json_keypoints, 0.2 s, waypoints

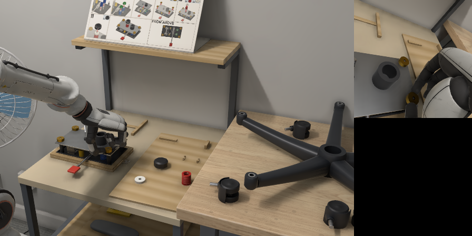R 522 -53 57, 4 -1 -100, 86 -51 4, 10, tips 23 44 155, 25 86 157, 9 63 99, -14 58 88, -31 58 79. Base. Camera -494 -785 785, 81 39 -44, 43 -90 1
{"arm": {"points": [517.4, -50.9, 176.6, 509.2, -45.1, 56.1, 534.5, -60.3, 57.2], "thumb": [23.0, 43.5, 154.5], "index": [25.2, 85.6, 156.7], "middle": [9.3, 63.1, 98.8], "ring": [-13.9, 58.4, 88.0], "little": [-30.6, 57.6, 79.0]}, "base": [0.0, 0.0, 0.000]}

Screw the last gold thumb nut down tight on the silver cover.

{"arm": {"points": [517.2, -50.9, 176.4, 506.2, -43.4, 55.8, 537.1, -62.0, 57.2], "thumb": [23.0, 39.0, 154.4], "index": [26.3, 90.2, 156.6], "middle": [9.2, 63.1, 98.9], "ring": [-14.0, 58.4, 87.7], "little": [-30.5, 57.7, 78.6]}, "base": [0.0, -0.1, 0.000]}
